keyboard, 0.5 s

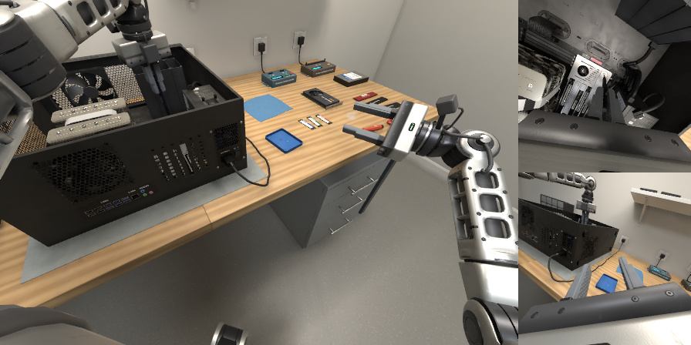R 213 243 409, -83 0 55, 48 -51 72, 50. L -278 240 563, -1 100 6, 69 -4 72, 8. Camera 409, 0 71 70, 100 0 0

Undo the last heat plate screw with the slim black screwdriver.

L> d5 w2 e64 j4 x8
